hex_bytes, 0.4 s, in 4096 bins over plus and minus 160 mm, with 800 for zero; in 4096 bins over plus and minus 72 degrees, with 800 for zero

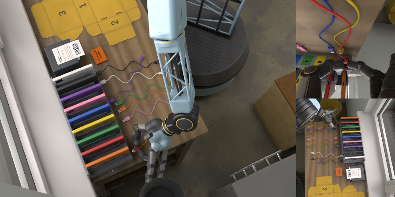R -33 1273 253, -58 78 -25, 41 1 -91, 8, tips 0 -17 158, 30 126 156, 0 14 161, -30 126 156. Camera 2052, 0 94 34, 100 0 0

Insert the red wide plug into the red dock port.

7DC80483E800800800FFF800800800800800800800800800800800800
